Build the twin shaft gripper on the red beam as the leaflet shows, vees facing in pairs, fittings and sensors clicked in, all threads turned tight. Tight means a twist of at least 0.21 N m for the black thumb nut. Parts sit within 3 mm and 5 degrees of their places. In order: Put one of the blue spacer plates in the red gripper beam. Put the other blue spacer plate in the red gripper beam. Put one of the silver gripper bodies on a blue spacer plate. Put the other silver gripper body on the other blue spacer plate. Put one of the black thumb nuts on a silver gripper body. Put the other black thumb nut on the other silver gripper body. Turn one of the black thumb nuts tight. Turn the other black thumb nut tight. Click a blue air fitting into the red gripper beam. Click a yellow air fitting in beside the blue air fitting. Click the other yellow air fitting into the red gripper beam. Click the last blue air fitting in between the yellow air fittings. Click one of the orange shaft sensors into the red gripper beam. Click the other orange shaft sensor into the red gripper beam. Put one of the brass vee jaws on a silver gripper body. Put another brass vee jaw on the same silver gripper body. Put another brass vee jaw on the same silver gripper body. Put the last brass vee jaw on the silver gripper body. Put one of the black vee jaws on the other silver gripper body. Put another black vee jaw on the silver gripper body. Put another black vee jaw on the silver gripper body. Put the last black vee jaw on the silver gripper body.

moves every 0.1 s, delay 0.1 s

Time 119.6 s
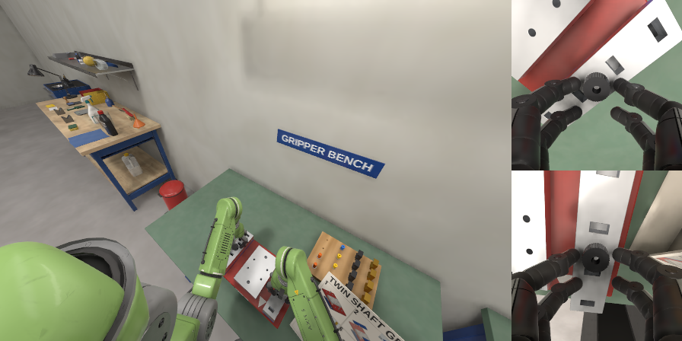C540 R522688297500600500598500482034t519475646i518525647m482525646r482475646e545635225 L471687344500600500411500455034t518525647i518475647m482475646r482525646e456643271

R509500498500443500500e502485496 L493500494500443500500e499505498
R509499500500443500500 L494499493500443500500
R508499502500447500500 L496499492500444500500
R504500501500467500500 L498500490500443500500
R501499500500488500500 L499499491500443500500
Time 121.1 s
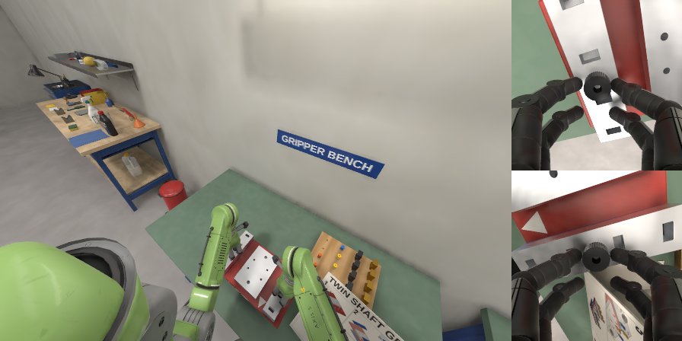C540 R525688298500600500579500561026t519479647i518521647m482520646r482480646e546630224 L469688337500600500555500417026t518520647i518478647m482481646r482519646e455648265

R500500499500500500500t500499500i500500499m500498500r500502500 L500499499500500500500t500501500i500506500m500504500r500496500
Ri500501501m500498502r500502502 Lt500493498i500509497m500507497r500493497
R499499499500504500500t500503499i500494498m500500501r500499501 L500500500500504500500t500481492i500526488m500523489r500477489
R496500497500524500500t500517494i500476491m500481492r500519492 L499500502500524500500t500471485i500538478m500535479r500465479
R493500496500545500500t500527487i500462479m500466479r500534479 L498499505500545500500t500471485i500538478m500529482r500471482
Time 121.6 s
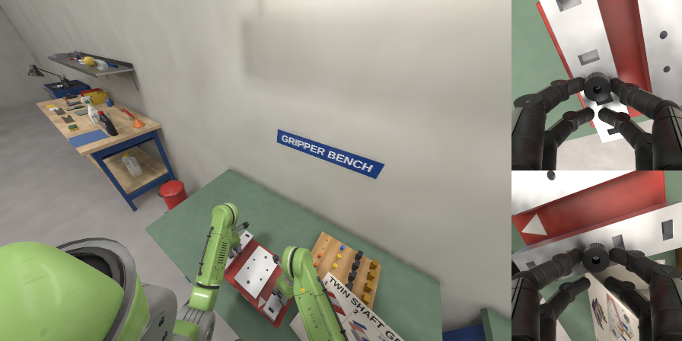C540 R524688298500600500588500548023t519481646i518519646m482512644r482488644e546631224 L469688338500600500542500409021t518519646i518481646m482495641r482505641e455648266

R492499497500555500500t500529485i500459476m500466478r500534478 L498499507500555500500t500473487i500537480m500523486r500477486
R491499498500556500500t500530485i500458475m500472482r500528482 L500498508500557500500t500474488i500536481m500522488r500478488
R491499500500557500500t500529485m500473483r500527483 L502498508501557500500t500475488i500535481m500521488r500479488
R492499502500557500500i500459476 L504499507501557500500t500475489i500534482
R493499504501557500500t500528486m500474483r500526483 L506498506500557500500t500476489i500533483m500520489r500480489
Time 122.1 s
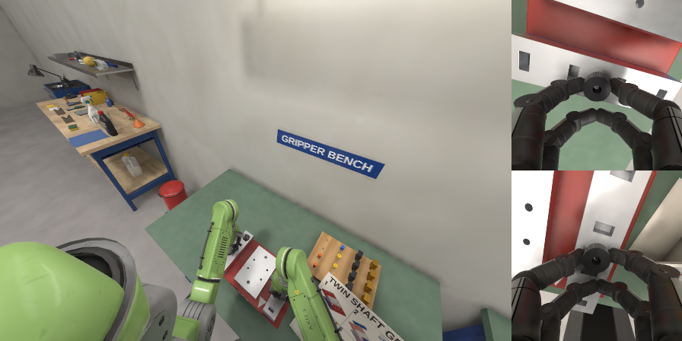C540 R520688298500600500579500439020t519482645i518518646m482505641r482495641e545635226 L470688343500600500433500426021t519518646i518481646m482495642r482505642e456645269

R494499505501557500500t500527487i500460478m500475484r500525484 L507498505500557500500t500477490i500532484m500519490r500481490
R496499506500557500500 L508499503500557500500m500518490r500482490
R497499507500557500500t500526488i500462479m500476486r500524486 L509498501500556500500t499478490i500531485m500517490r500483490
R499499507500557500500t500525488m500477486r500523486 L509498499500556499500t499479491i500530486m500517491r500483491
R501499507500556500500i500463480m500478487 L508499497500557499500i500529486m500516491r500484491
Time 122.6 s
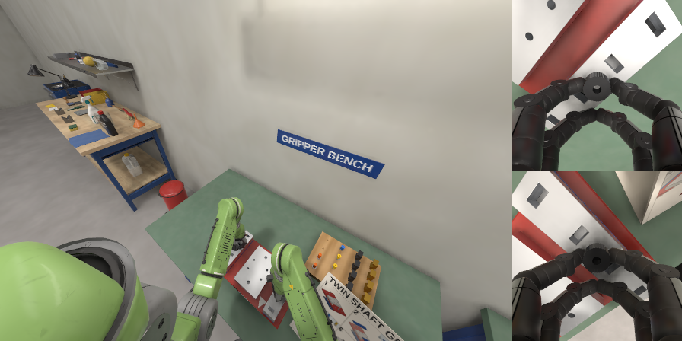C540 R518688302500600500495500400021t519482646i518518646m482505642r482495642e543639230 L473688344500600500401500512021t518518646i518481646m482495642r482505642e457643271

R503499507501556500500t500524489i500464481r500522487 L508498495500557500500i500528487m500515492r500485492
R504499506501557500500i500465481m500479487r500521487 L507498494500556500500t500480492
R506499505500557500500t500523490i500465482m500480488r500521488 L506499492500557500500
R507499504500557500500r500520488 L505498491500557500500
R508499502500557500500i500466483m500480489 L503498490500556500500t500481492i500527488m500514493r500486493
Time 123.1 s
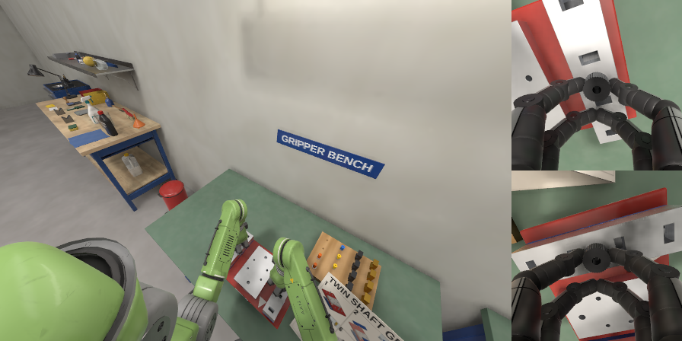C540 R521688305500600500406500466021t519482646i518518646m482505642r482495642e543642233 L477688341500600500473500596021t518518647i518481646m482495642r482505642e457640268

R508499501500557500500 L501499490500557500500i500526488m500513493r500487493
R508499499500557499500t500522490i500467483m500481489r500519489 L499499490500557500500t500482493i500525489m500513494
R508499497500557500500 L497498490500557500500m500512494r500488494
R508499495500557500500i500468484m500482490r500518490 L495498491500557500500
R507499494500557500500t500521490 L494499493500557500500i500524490r500489494
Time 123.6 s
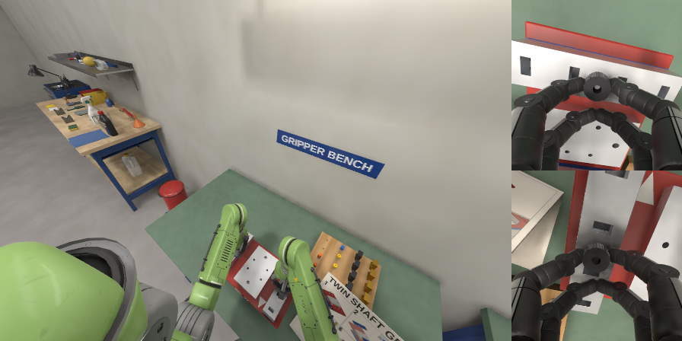C540 R525688305500600500419500558021t519482646i518518646m482505642r482495642e543645232 L476688337500600500564500577021t519519647i518481646m482494643r482505642e455637263

R505499492500556500500 L493499494500556500500t500483493i500523490m500511494
R504499491500556500500m500483490 L492498495500556500500m500511495r500490495
R502499491500557500500 L491498497500557500500m500510495
R501499490500557500500 L491499499501557500500i500522491
R499499490500557500500 L491499501501557500500t500484493
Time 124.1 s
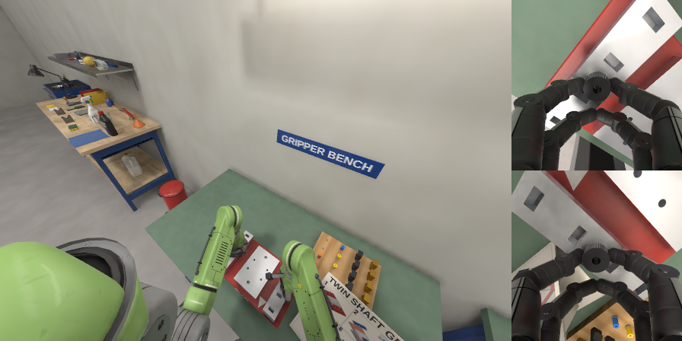C540 R527688300500600500522500598021t519482646i518518646m482505642r482495642e544648229 L472688335501600500596499471022t519519647i518481646m482494643r482506642e454633260

R497499491500552500500 L492498502500553501500
R498499494500533500500e500503498 L495498502500533501500e500486502
L498498500501512500500
R500499499500502501500 L500498499
Lt499482493i501523490m500511494r500489494
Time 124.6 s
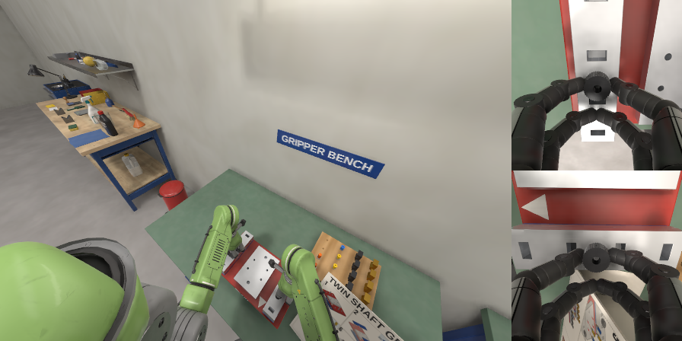C540 R526689299500600500559500581021t519482646i518518646m482505642r482495642e545650228 L470688336500600500576500435022t519519647i518481646m482494643r482506642e454629261

L500498499500499500500
hold
hold
Rt500517494i500475489m500486493r500514493 Lt500486495i501518493m500509496r500491496
R500498498500501500500t500506498i500491497m500495498r500505498 L500498499501501500500t500495499i500506498m500503499r500497499
R500498498500500500500t500499500i500501500m500501500r500499500 Lt500501500i500499500m500499500r500501500
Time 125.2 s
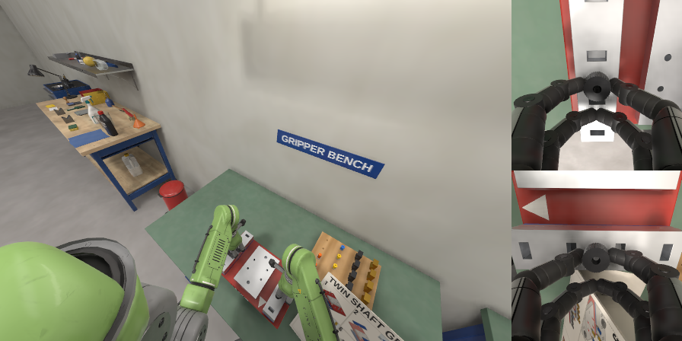C540 R526688299500600500559500581022t519481646i518519646m482505642r482494642e545649228 L470688336500600500576500436022t519519647i518481647m482494643r482506643e454629261

R500499499t500499500i500501500m500501500 L500499499500500500500t500501500i500499500m500499500r500501500
R500499499500500500500t500498500i500501500m500502500r500499500 Lt500502500i500498500m500498500r500502500
R500499499500497500500t500498500i500501500m500502500r500498500 L500499498500496500500i500498500m500498500r500502500
R502500502500477500500t500495500i500505500m500508501r500492501 L503499497500477500500t500505499i500495500m500492501r500508501
R503500505500455500500i500506500m500513503r500487503 L506500496500455500500t500505499m500487502r500513502
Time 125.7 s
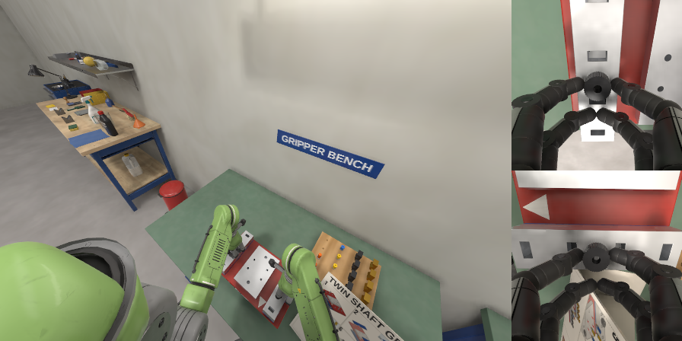C540 R526688300500600500546500589029t519477646i518522647m482509643r482491643e544649229 L470688336500600500585500447029t519523647i518478647m482491643r482509643e454629261

R502500507500445500500t500498500i500504500m500514503r500486503 L508500496500445500500i500497500m500486503r500514503
R500499508500444500500i500501500m500511503r500489503 L509499498500443500500t499500500
R499499508501443500500 L509499500500443500500t500499500m500494502r500506502
R497499507501443500500 L508499502500443500500m500497501r500503501
R495499505500443500500m500502500r500498500 L507500503500444500500m500498500
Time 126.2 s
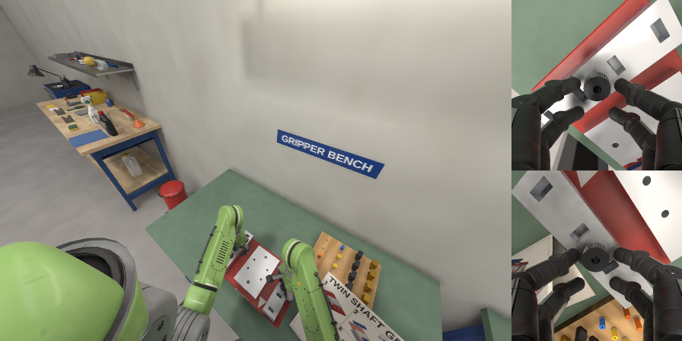C540 R526688304500600500446500584035t519475646i518526647m482524647r482476646e544647232 L475688336500600500588500548035t518526647i518475647m482477647r482524646e455634262

R494499504500444500500 L507500504500444500500r500501500
R493500503500444500500r500499500 L505499506500444500500m500499500r500501500
R491500502500443500500 L503499507500443500500
R491499500500443500500 L501499507500443500500
R492499498500443500500 L500499507500443500500
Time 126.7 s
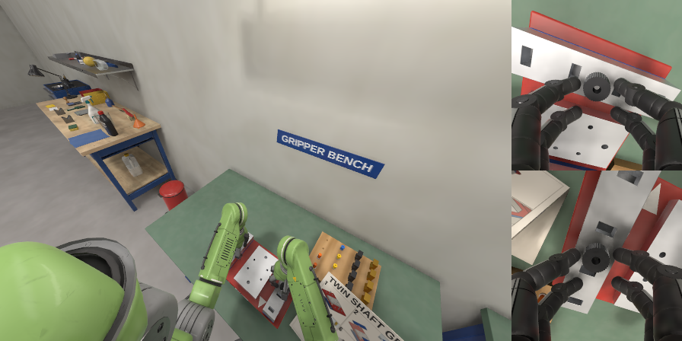C540 R522688306501600500400501504034t519475646i518526647m482525646r482475646e543644234 L477688339500600499511500599035t519526647i518475647m482475646r482525647e456638267

R492499496500443501500 L498499507500443500500
R493499494500443501500 L496499507500443501500
R494499493501444500500 L495499505500443501500
R495500492501444500500 L494499504501443500500
R497500491500443500500 L492499503501443500500
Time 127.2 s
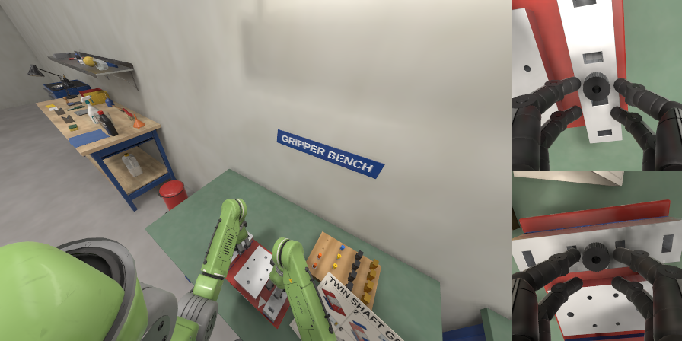C540 R518688303500600500458500409034t519475646i518526647m482525646r482475646e543642232 L475688344500600500412500548035t519526647i518475647m482475647r482525647e457641270

R499499491500443500500 L492500501500444500500
R501499491500444500500 L492500499500444500500
R502500491500444500500 L492499498500444500500
R504500491500443500500 L492499496500443500500
R505499492500443500500 L493499494500443500500
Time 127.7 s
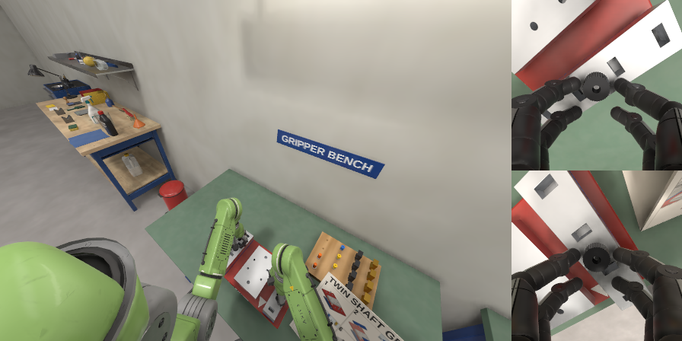C540 R519688299500600500559500420034t519475646i518526647m482525646r482475646e544639227 L471688344500600500416500447035t519526647i518475647m482475647r482525647e456644270

R507499493500444500500 L494499493500444500500
R508500494500443500500 L496500492500443500500
R509500497500443500500 L498500491500443500500
R508500499500444500500 L499499490500444500500
R508500501500443500500 L501499490500443500500
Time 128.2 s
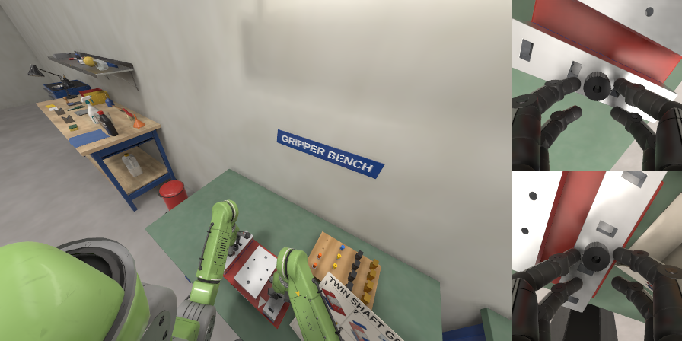C540 R523688297500600500599500513034t519475646i518526647m482525646r482475646e545635224 L468688340500600500506500400035t519526647i518475647m482475647r482525647e455647267

R508499502500447500500 L502500491500447500500
R505499501500467500500 L502500495500467500500
R502499500500488500500
L500499499500498500500
hold
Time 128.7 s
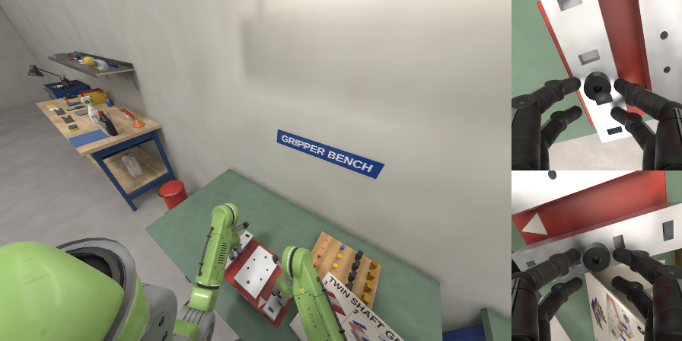C540 R525688298500600499580500560034t519475646i518526647m482525646r482475646e545632224 L469688338500600500554500416035t519526647i518475647m482475647r482525647e455648265

hold
Rt500503500i500497500m500498500r500502500 L500499499500501500500t500497500i500503500m500503500r500497500
R500500499501501500500t500505500i500491500m500492500r500508500 Lt500492500i500506500m500505500r500495500
Ri500495500m500490500r500510500 Lt500490500
R500500499500500500500t500505500i500495500m500496500r500505500 Lt500495500i500506500m500505500r500495500
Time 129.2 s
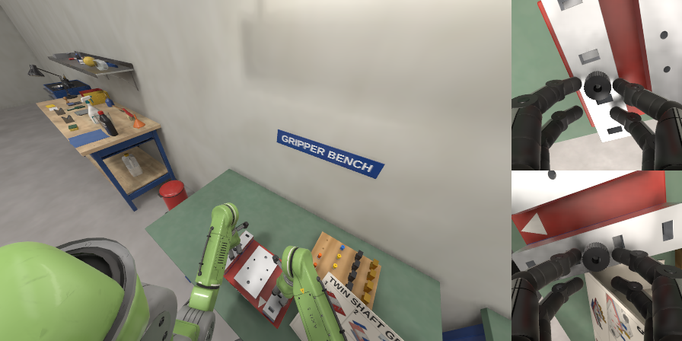C540 R525688298500600500581500559027t519478647i518521647m482521646r482479647e546633224 L469688338500600500554500416027t519521647i518478647m482478647r482522647e455648265

Rt499500500i500499500m500496500r500504500 Lt500501500i500503500m500505500r500495500
R499499498500504500500t500511496i500482493m500486494r500514494 L500500500500505500500i500501499m500505500r500495500
R497499497500524500500t500522489i500466483m500470484r500529484 L499500503500524500500t500491497i500511496m500508497r500492497
R494500496500545500500t500530484i500457474m500463476r500537476 L498500505500545500500t500478491i500526488m500522489r500478489
R491499497500555500500t500528485i500459475m500474483r500526483 L498499506500555500500t500469485i500539479m500534480r500466480
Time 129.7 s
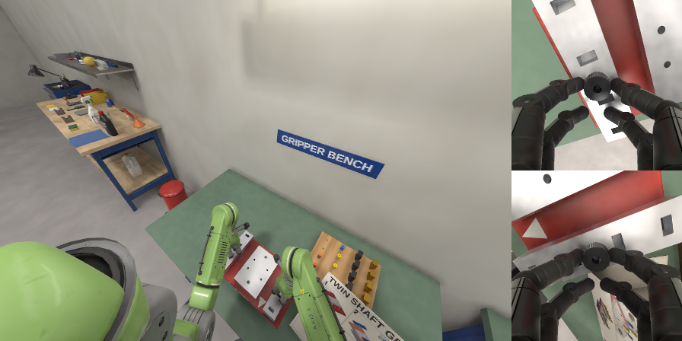C540 R524688297500600500596500529021t519481646i518518646m482505641r482495641e546634224 L469688339500600500521500402022t519519647i518481646m482490644r482510644e455647266

R491499498500557500500t500529486i500459476m500475485 L499499507500557500500t500469484i500539477r500471481
R491499501500557500500t500528486r500525485 L502499508500557500500t500472486i500539479m500522487r500478487
R492499502501557500500 L503499507501556500500t500474487i500537481m500520489r500480489
R493499504501557500500 L505499506501556500500t499475488i500535482m500518490r500482490
R494499505500557500500t500527487i500461477m500476485r500524485 L507499505500557500500t499476489i500533484m500517491r500483491
